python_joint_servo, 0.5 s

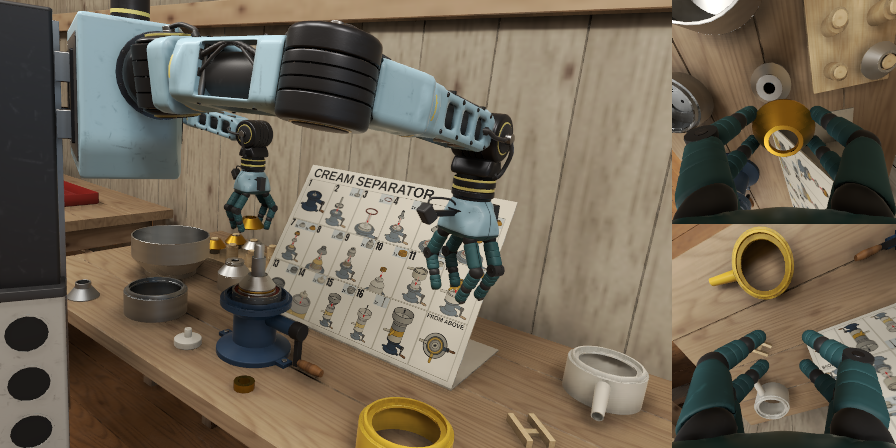R joints 97 77 -105 98 91 -81 -69, 451 -415 231, 0 0 -100, 0 100 0, 37, tips 19 -26 132, 19 27 131, -19 26 131, -19 -25 131. L joints 68 67 -87 128 -108 82 74, 361 223 172, 1 0 -100, 98 19 1, 53, tips 19 34 131, 19 -35 131, -19 -35 131, -19 35 131. Torso joints 745. Base. Camera -76 -939 473, 49 84 -22, 87 -49 9
right.servo_j([1.695, 1.346, -1.838, 1.717, 1.581, -1.420, -1.207])
right.gripper.move(0.037)
right.move_thumb(0.019, -0.026, 0.132)
right.move_index(0.019, 0.027, 0.131)
right.move_middle(-0.019, 0.026, 0.131)
right.move_ring(-0.019, -0.025, 0.131)
left.servo_j([1.181, 1.164, -1.513, 2.242, -1.892, 1.432, 1.283])
left.gripper.move(0.053)
left.move_thumb(0.019, 0.034, 0.131)
left.move_index(0.019, -0.035, 0.131)
left.move_middle(-0.019, -0.035, 0.131)
left.move_ring(-0.019, 0.035, 0.131)
torso.move(0.745)
base.move(0.000, 0.000, 0.000)

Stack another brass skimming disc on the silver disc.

right.servo_j([1.695, 1.347, -1.838, 1.718, 1.581, -1.419, -1.208])
right.move_index(0.019, 0.026, 0.131)
right.move_ring(-0.019, -0.026, 0.131)
left.servo_j([1.249, 0.660, -1.495, 2.333, -1.844, 1.652, 1.690])
left.gripper.move(0.038)
left.move_thumb(0.019, 0.024, 0.129)
left.move_index(0.019, -0.018, 0.128)
left.move_middle(-0.019, -0.018, 0.129)
left.move_ring(-0.019, 0.019, 0.128)
